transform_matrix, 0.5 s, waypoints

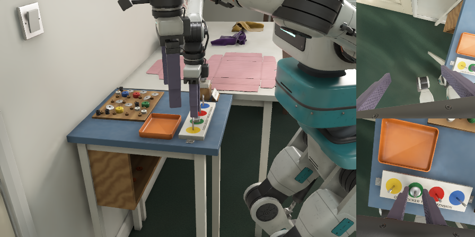R 382 -136 54, 0 0 -100, -30 -95 0, 34. L 481 166 258, 0 0 -100, 0 -100 0, 128. Base. Camera 544 917 561, -9 -89 -45, -99 12 -4
right matrix: 0.952 -0.305 0.003 0.382 -0.305 -0.952 0.002 -0.136 0.003 -0.003 -1.000 0.054; gripper: 0.034
left matrix: 1.000 0.000 -0.001 0.481 0.000 -1.000 0.000 0.166 -0.001 0.000 -1.000 0.258; gripper: 0.128
base: 0.000 0.000 0.000

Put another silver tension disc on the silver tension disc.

right matrix: 0.952 -0.305 0.002 0.409 -0.305 -0.952 0.002 -0.200 0.001 -0.002 -1.000 0.085
